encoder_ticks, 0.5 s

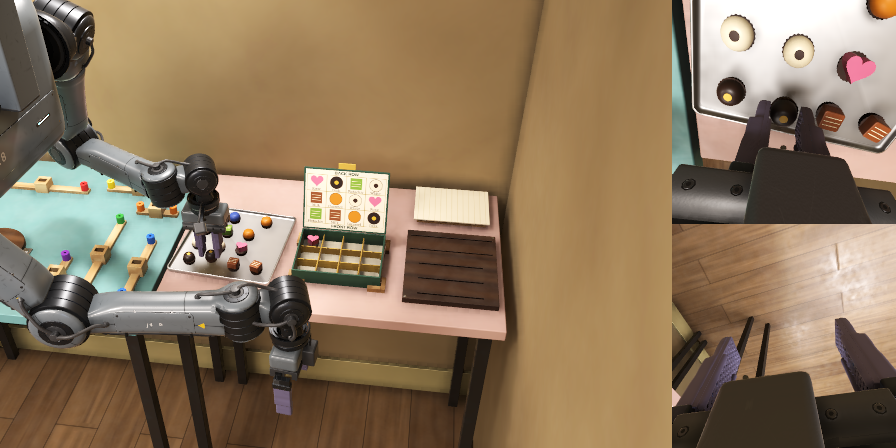R joints 29 -8 -12 66 -9 -96 23, 575 -97 81, 0 0 -100, 0 -100 0, 94. L joints -22 15 -17 121 50 -99 67, 279 258 50, 0 0 -100, 100 9 0, 27. Torso joints 542. Base. Camera 844 -916 1131, -18 76 -62, 97 23 0
2374,1962,1915,2801,1941,958,2312,94,1801,2218,1858,3428,2619,918,2808,27,542,0,0,2048

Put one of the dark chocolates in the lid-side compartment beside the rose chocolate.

2374,1961,1915,2800,1941,959,2312,94,1952,2210,1931,3335,2580,828,2759,25,542,0,0,2048
